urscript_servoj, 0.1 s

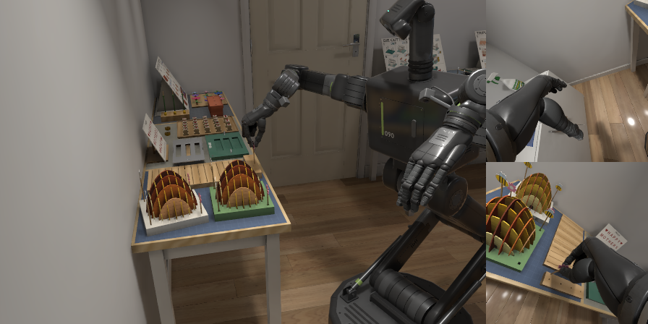R joints 119 89 -100 140 58 -87 76, 393 -365 136, 6 -3 -100, 90 -43 6, 0, tips 15 40 124, 16 53 126, 7 44 72, -10 41 64, -21 39 58. L joints 107 81 -65 134 85 -91 53, 383 300 231, 0 0 -100, -100 0 0, 96, tips 15 12 123, 21 -106 124, 4 -106 125, -13 -107 122, -28 -104 102. Torso joints 192. Base. Camera 1027 755 629, -43 -81 -40, -87 49 -5
servoj([2.0699, 1.5451, -1.7474, 2.4436, 1.0151, -1.5147, 1.3331]) # right
rq_move(255) # right
set_thumb([0.015, 0.040, 0.124]) # right
set_index([0.016, 0.053, 0.126]) # right
set_middle([0.007, 0.044, 0.072]) # right
set_ring([-0.010, 0.041, 0.064]) # right
set_little([-0.021, 0.039, 0.058]) # right
servoj([1.8713, 1.4084, -1.1299, 2.3445, 1.4811, -1.5914, 0.9180]) # left
rq_move(0) # left
set_thumb([0.015, 0.012, 0.123]) # left
set_index([0.021, -0.106, 0.124]) # left
set_middle([0.004, -0.106, 0.125]) # left
set_ring([-0.013, -0.107, 0.122]) # left
set_little([-0.028, -0.104, 0.102]) # left
set_torso([0.192])
set_base([0.000, 0.000, 0.0000])

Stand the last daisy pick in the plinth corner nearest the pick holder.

servoj([2.1008, 1.3240, -1.7851, 2.4299, 1.0285, -1.5844, 1.5273]) # right
set_thumb([0.015, 0.042, 0.124]) # right
set_index([0.017, 0.051, 0.125]) # right
set_middle([0.007, 0.043, 0.072]) # right
servoj([1.8609, 1.4090, -1.1218, 2.3446, 1.4798, -1.5905, 0.9174]) # left
set_base([0.000, 0.000, 0.0001])
